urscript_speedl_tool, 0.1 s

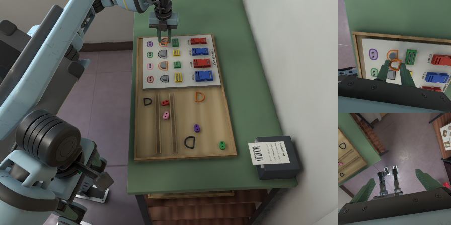R -191 596 226, 0 100 0, -27 0 -96, 110. L -36 845 968, 0 100 -1, 99 0 -10, 30. Base. Camera 907, -2 82 57, 100 2 0

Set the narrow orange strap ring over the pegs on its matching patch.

speedl(in_tool([0.000, 0.000, 0.000, 0.00, 0.00, 0.00]), a=5) # right
rq_move(0) # right
speedl(in_tool([0.037, -0.031, 0.018, 0.04, -0.02, -0.44]), a=5) # left
rq_move(255) # left
set_base([0.000, 0.000, 0.00])
